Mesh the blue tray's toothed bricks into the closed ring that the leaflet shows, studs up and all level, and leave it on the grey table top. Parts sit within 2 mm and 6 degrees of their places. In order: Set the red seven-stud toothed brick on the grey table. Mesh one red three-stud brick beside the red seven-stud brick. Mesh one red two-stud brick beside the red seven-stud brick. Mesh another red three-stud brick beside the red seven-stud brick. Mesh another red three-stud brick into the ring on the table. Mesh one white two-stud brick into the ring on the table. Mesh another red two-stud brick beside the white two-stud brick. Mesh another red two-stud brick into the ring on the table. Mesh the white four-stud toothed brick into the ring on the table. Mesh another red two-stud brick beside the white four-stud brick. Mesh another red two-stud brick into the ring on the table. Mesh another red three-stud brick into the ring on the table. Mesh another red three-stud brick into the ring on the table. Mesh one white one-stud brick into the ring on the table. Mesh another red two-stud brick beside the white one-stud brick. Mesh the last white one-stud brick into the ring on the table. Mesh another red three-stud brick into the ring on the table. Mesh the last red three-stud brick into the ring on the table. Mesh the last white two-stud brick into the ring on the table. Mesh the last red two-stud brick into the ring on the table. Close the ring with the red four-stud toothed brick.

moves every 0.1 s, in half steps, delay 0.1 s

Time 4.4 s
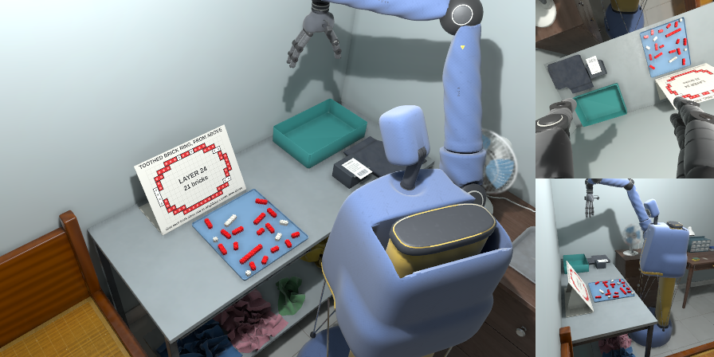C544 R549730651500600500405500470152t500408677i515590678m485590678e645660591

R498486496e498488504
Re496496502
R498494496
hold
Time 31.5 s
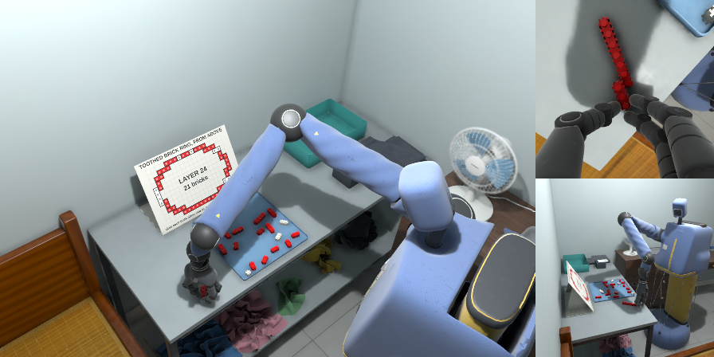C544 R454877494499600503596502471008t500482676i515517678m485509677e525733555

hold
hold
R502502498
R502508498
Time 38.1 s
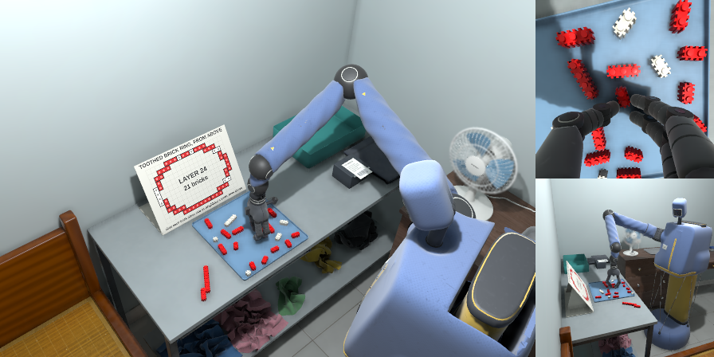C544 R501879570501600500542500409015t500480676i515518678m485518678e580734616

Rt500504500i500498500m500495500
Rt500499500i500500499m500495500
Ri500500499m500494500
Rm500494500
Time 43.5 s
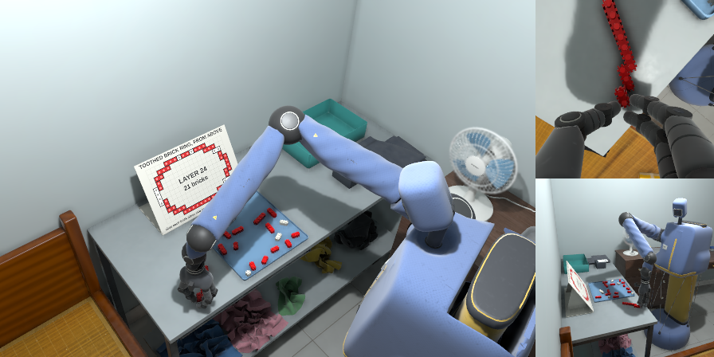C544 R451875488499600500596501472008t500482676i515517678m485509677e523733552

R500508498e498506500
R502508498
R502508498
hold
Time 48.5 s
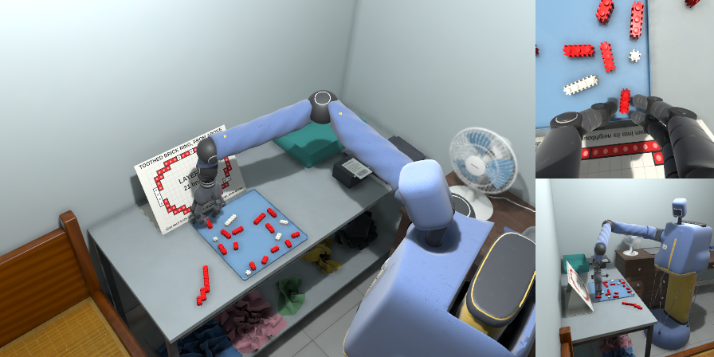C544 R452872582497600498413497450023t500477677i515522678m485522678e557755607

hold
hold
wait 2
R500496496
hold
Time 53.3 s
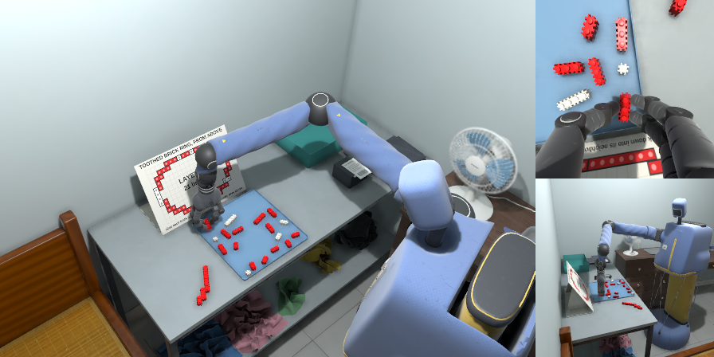C544 R452872572498600498410497457015t500481677i515518679m485518679e554755605

R501498373500528498500e457504461
R500498381500526498500e460516464
R500500399500522500500e464516468
R501506421498516500500e471514473
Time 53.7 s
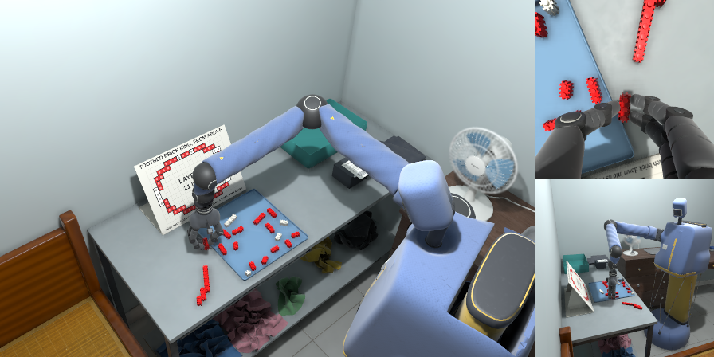C544 R452872547498600499403498475015t500481677i515518679m485518679e546753597

R502508443498512500500e477504476
R501506470e486500485
R501500488
hold
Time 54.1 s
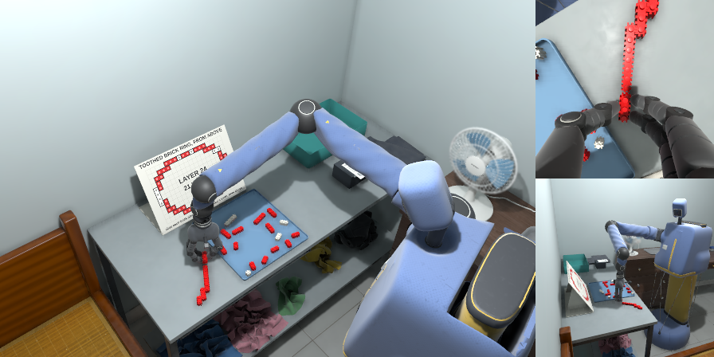C544 R453874535498600499401498484015t500481677i515518679m485518679e542753592

hold
R498502500500500498500
R498506500
R498510500
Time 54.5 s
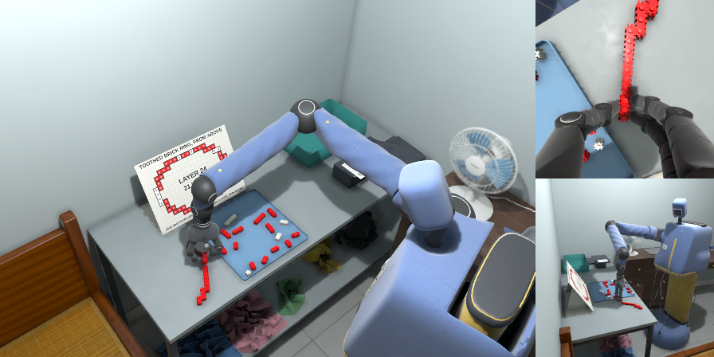C544 R452874535499600498401498484015t500481677i515518679m485518679e541754592

R500508498
R500508498
R500506498
R500504498
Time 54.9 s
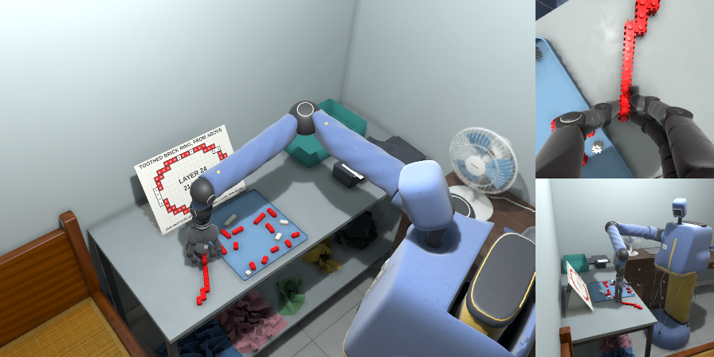C544 R452877535499600498401499484015t500481677i515518679m485518679e541755591

hold
hold
hold
R502502498
R502508498
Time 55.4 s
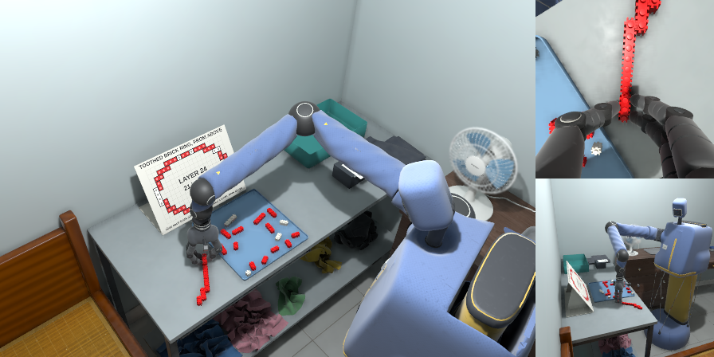C544 R452878535499600498401499484015t500481677i515518679m485518679e541756591

R500510498
R500506498
R502504496
R502502496
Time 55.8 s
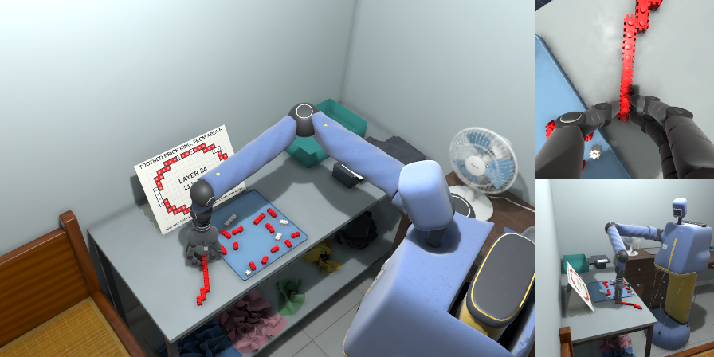C544 R452880535499600498401499484015t500481677i515518679m485518679e540757592

hold
R500498498500498500500t500503498i500498499m500498499
Rt500501500i500499500m500499500
Rt500499500i500501500m500501500
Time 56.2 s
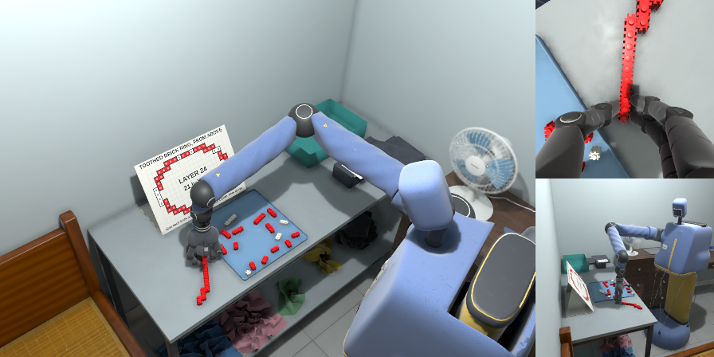C544 R452880535499600498401499483015t500481677i515518679m485518679e540758592

Rt500498500i500502500m500502500
Rt500497500i500504500m500504500
Rt500496500i500504500m500505500
Rm500503500
Ri500501500m500501500
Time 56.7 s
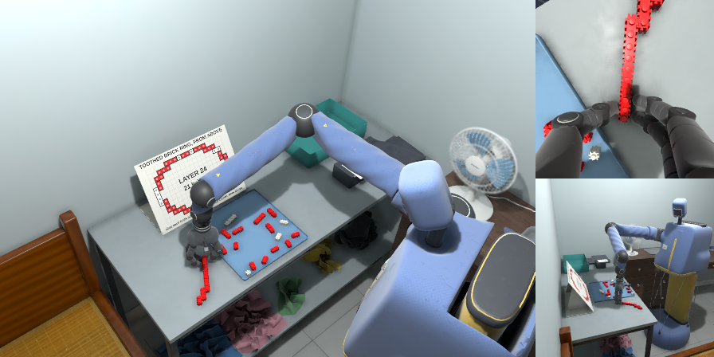C544 R452880535499600498401499483023t500477678i515522679m485522679e540758592

Rt500500499i500499499
Rt500501499m500499499
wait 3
R500490498
R500480498
R500468496
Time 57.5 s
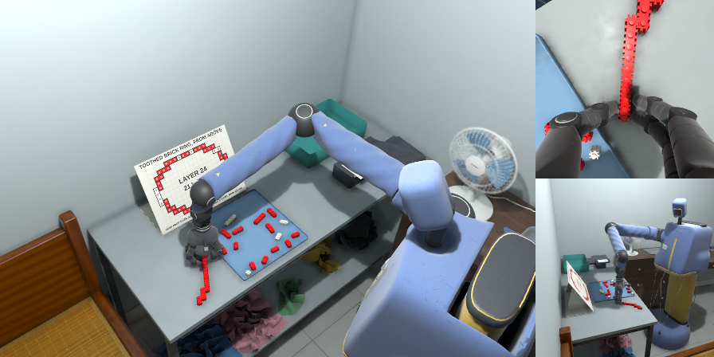C544 R452879535499600498401499483023t500476677i515522678m485522678e540757592

R504466498e504478498
R515472508500498500500
R533482522500494500500
R554490536500490500500
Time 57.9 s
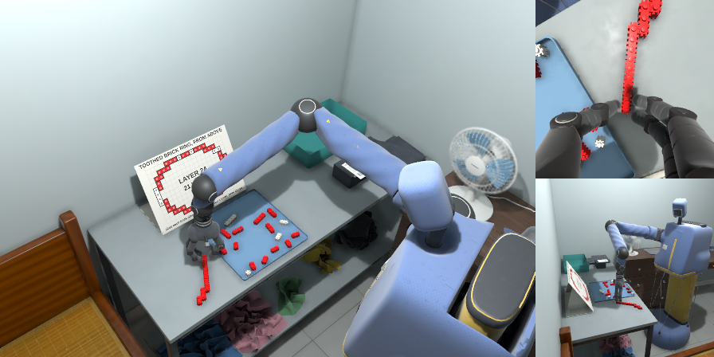C544 R455873537499600498402499481023t500476677i515522678m485522678e544752594

R572492546500486500500
R583494555500484500500e569488560
R589496560500484500500e578486562
R591498560500484500500e582490561
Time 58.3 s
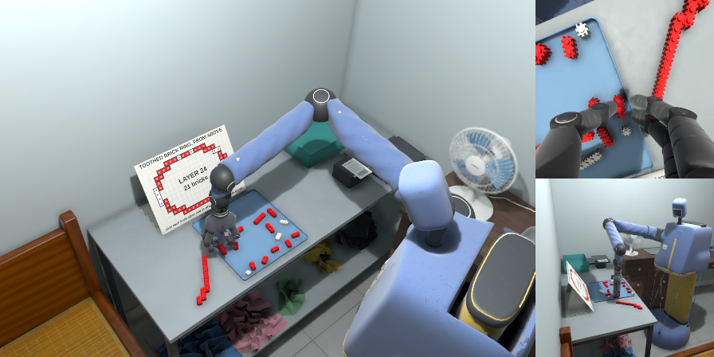C544 R469872547498600498404498472023t500476677i515522678m485522678e555750604

R593498560500482500500e585492559
R592498562500482500500
R594496562500484498500
R594498562502484498500e592496550
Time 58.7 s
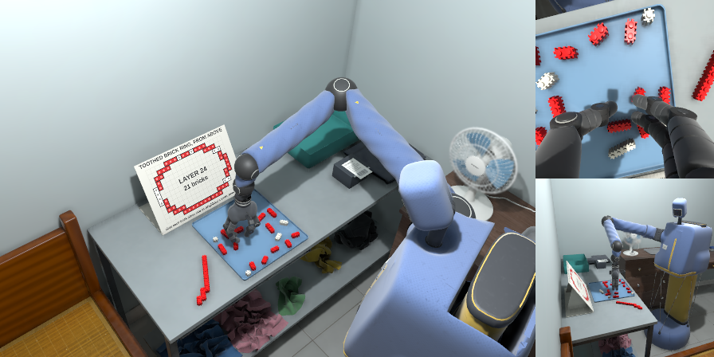C544 R489872561497600498408497460023t500476677i515522678m485522678e573747617

R591496560502482498500e592496544
R581496553500484500500e589496538
R572496546500488500500
R554496534500490498500
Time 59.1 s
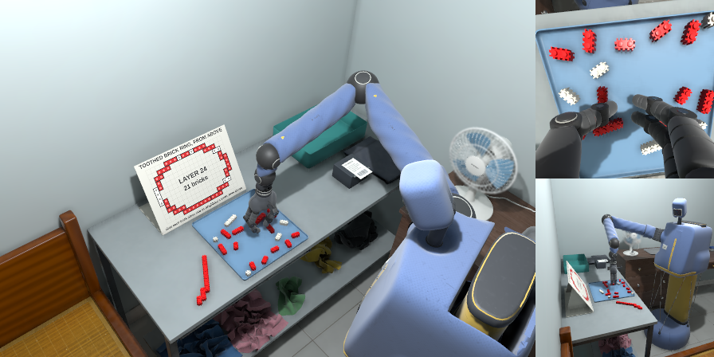C544 R507872574497600498414496450023t500476677i515522678m485522678e593746627

R537496522500492498500
R519496512
hold
hold
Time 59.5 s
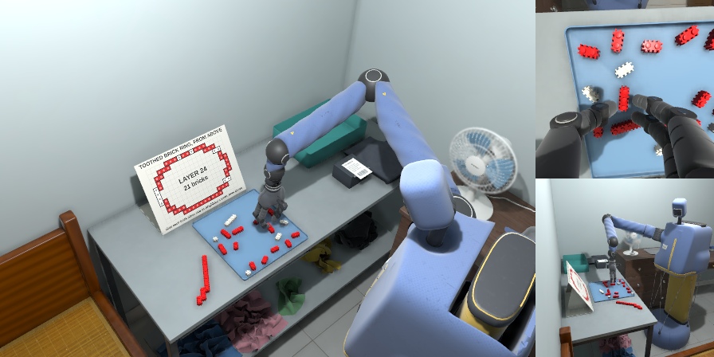C544 R513872578498600497416497446023t500476677i515522678m485522678e604746631

hold
R500510498
R500520498
R500526498
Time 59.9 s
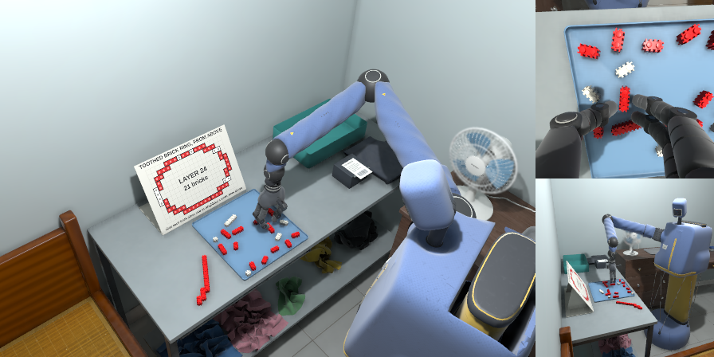C544 R513874578498600497416497446023t500476677i515522678m485522678e603747631

R500526498502500500500
R502520498e494510501
R502512496
hold
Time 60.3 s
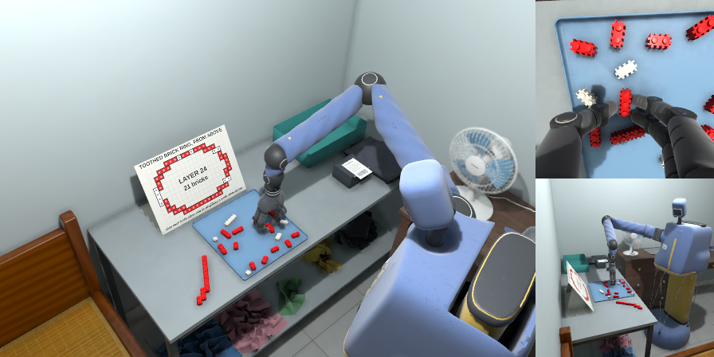C544 R513879579498600498416498446023t500476677i515522678m485522678e601750631

hold
Rt500504500i500496500m500496500
Rt500505500
Rt500505500i500496500m500496500
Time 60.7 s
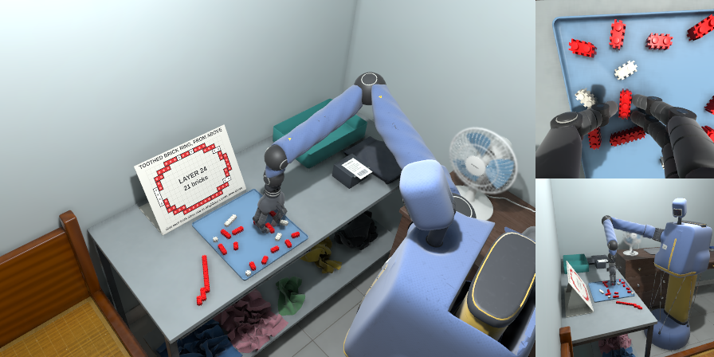C544 R513879578498600498416497446018t500479677i515519678m485520678e601750631

Rt500505500i500495500m500496500
Rt500502499i500499500m500499500
Rt500503498i500498499m500498499
hold
Rt500503499
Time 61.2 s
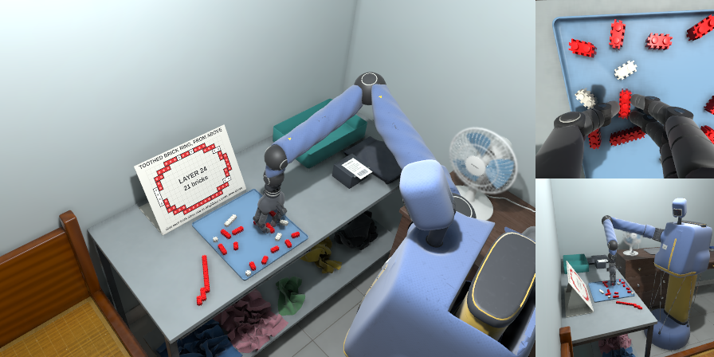C544 R513879578498600498416497446016t500480677i515519678m485519678e601750631

hold
hold
hold
hold
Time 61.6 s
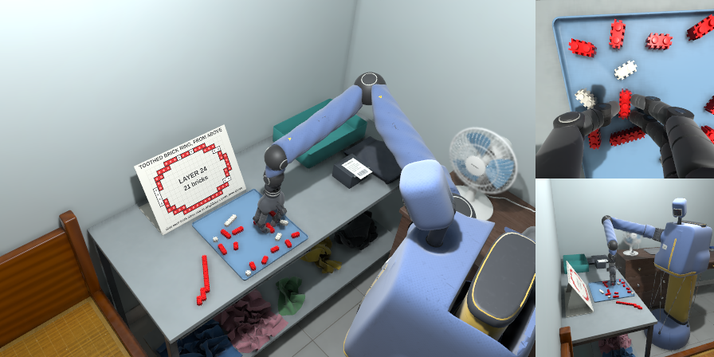C544 R513879578498600498416497446016t500481677i515518678m485519678e601750631

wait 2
R500496498
R500492498
R500486498
R502476498
R502470498
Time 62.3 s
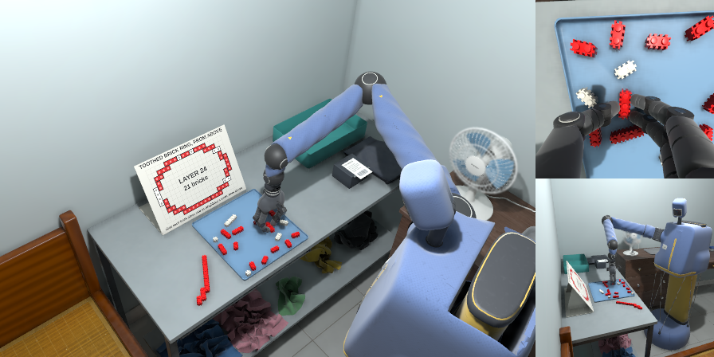C544 R513878578498600498416497446016t500481677i515518678m485519678e601749631

R500470498
R500474498
R500484498
hold
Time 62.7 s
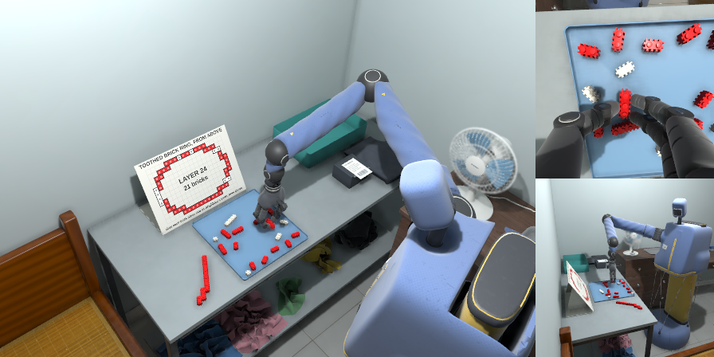C544 R513872578498600498416497446016t500481677i515518678m485519678e603746630

hold
R483498488500502500500
R463498478500506500500e462500488
R440498467500510500500e439502479
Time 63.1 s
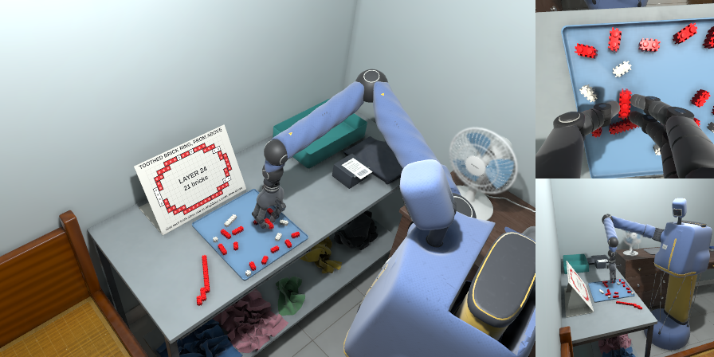C544 R511872577498600498415497447016t500481677i515518678m485519678e601747630

R423498459500514500500e422508471
R410500452500516500500e411510464
R403500449500518502500e406508456
R401498447500518502500
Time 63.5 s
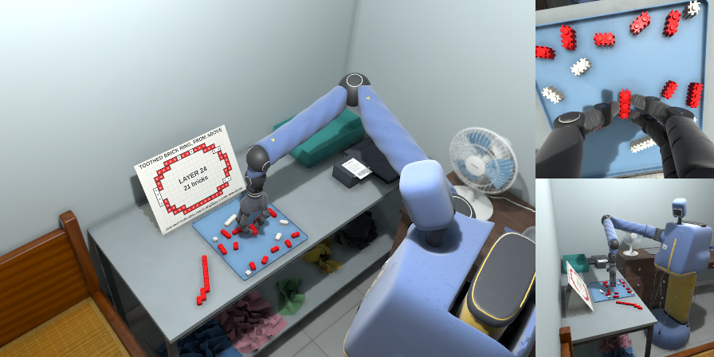C544 R494873569499600498410498456016t500481677i515518678m485519678e586747623

R401496447500518502500
R399496447500518502500
R399498447500518502500e413516444
R399496447500518502500e415516439
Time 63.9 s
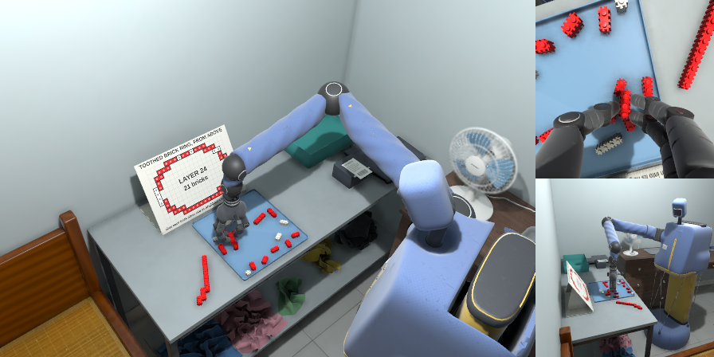C544 R473872558498600498405497468016t500481677i515518678m485519678e566749613

R403498447500518502500e418516437
R412502454500516502500
R425502460500514502500
R444504470500510502500
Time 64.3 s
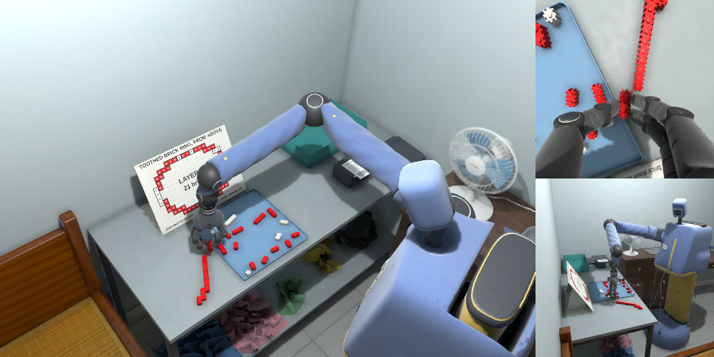C544 R452873547498600498402498481016t500481677i515518678m485519678e546753597

R461504476500506502500
R478504486502504502500
hold
hold
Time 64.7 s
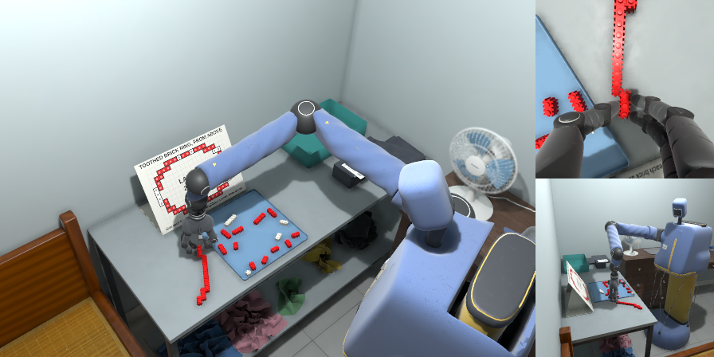C544 R446874544498600498401498485016t500481677i515518678m485519678e542755592

hold
hold
R500502498
R500506498502500502500
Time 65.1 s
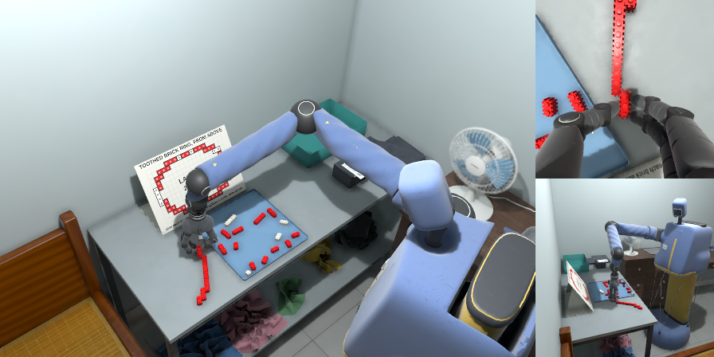C544 R447874544497600499401497485016t500481677i515518678m485519678e542755592

R502508498
R502508496
R500508498
R500508498
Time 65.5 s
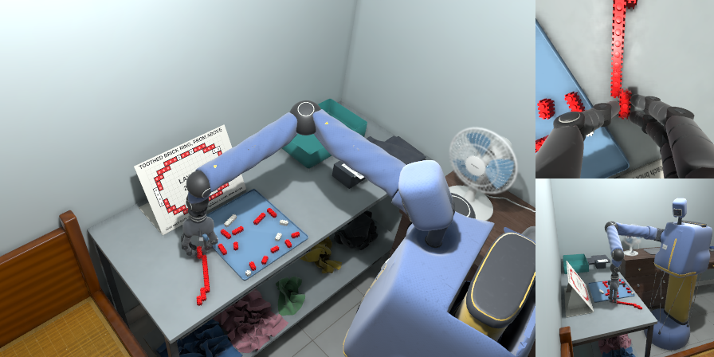C544 R447876544497600499401497484016t500481677i515518678m485519678e542756593

hold
hold
hold
R502502498
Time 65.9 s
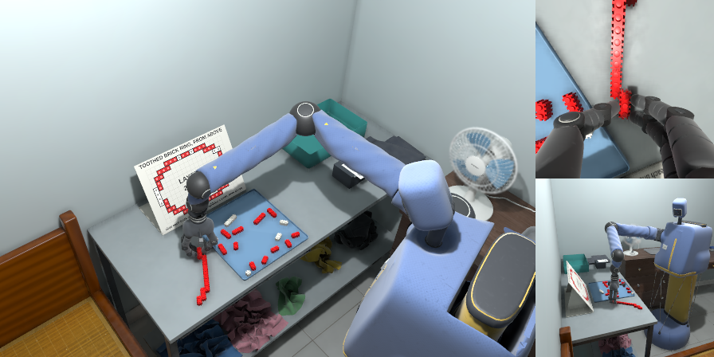C544 R446877544497600499401496485016t500481677i515518678m485519678e541757593

R500508498e493502493
R500510498e493508495
R500506498e493508495
R502504498e496512498
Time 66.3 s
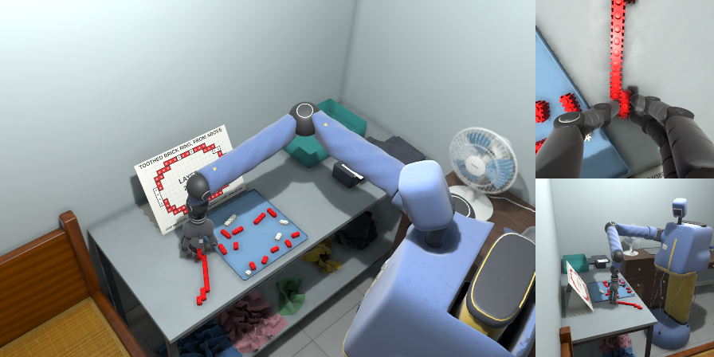C544 R446879544497600499401497485016t500481677i515518678m485519678e541757592

R502502498t500502499e496506496
Rt500501500i500499500m500499500e496506496
Rt500499500i500501500m500501500
Rt500498500i500502500m500502500
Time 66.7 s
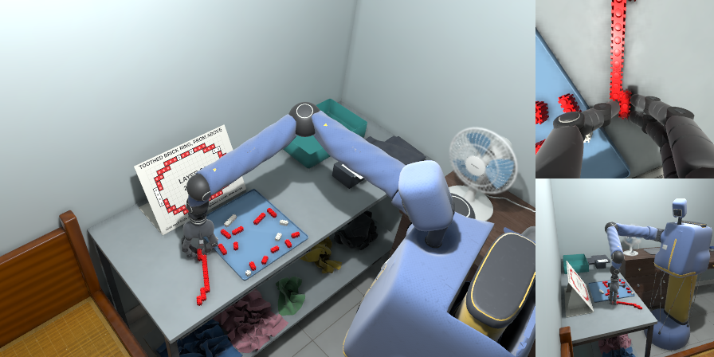C544 R447880544497600500401497485016t500480677i515519678m485519678e541757592

Rt500497500i500503500m500503500
hold
Rm500501500
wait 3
R502490496
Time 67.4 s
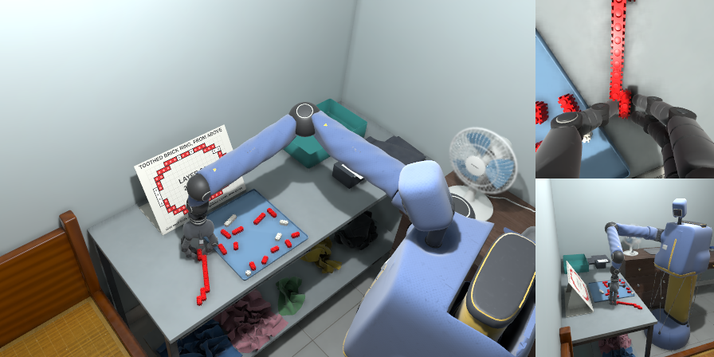C544 R447880544497600500401497485022t500477677i515522678m485522678e541757592

R502480496
R500468498
R502466500500498498500
R512472503500486498500
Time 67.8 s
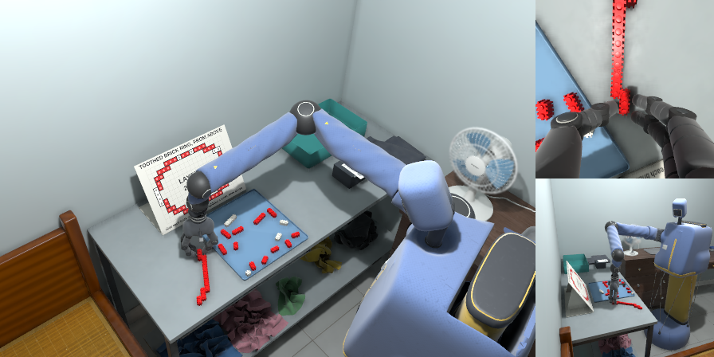C544 R447876544496600499401496484022t500477677i515522678m485522678e542755592

R527484507500470500500
R546490515500450500500
R563492519502434498500e537466528
R571492520502422498500e544462531
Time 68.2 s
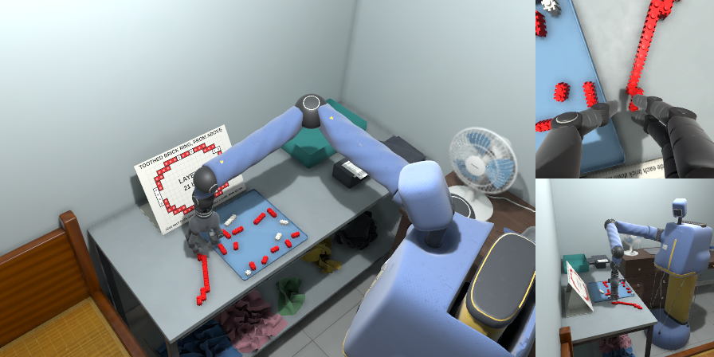C544 R455873547497600499412497452022t500477677i515522678m485522678e548749597

R575494520500414498500e548464533
R577498523500412498500e550466532
R579498525500412498500e550466529
R577498523502414498500e549464527
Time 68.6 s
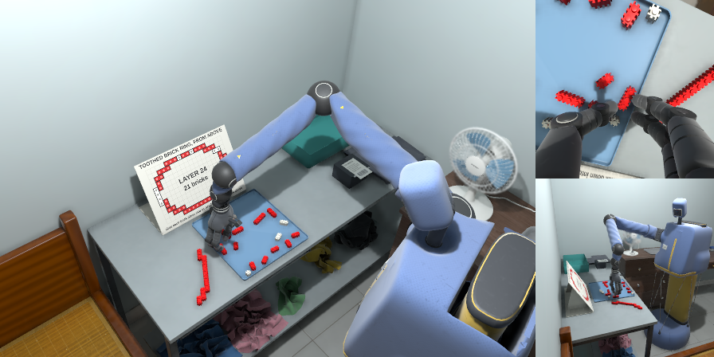C544 R469872552499600498450498414022t500477677i515522678m485522678e556742603

R579498523502412500500e549466525
R579496523502412498500e549466523
R579496523502412498500e549466521
R577498523500412498500e548468519
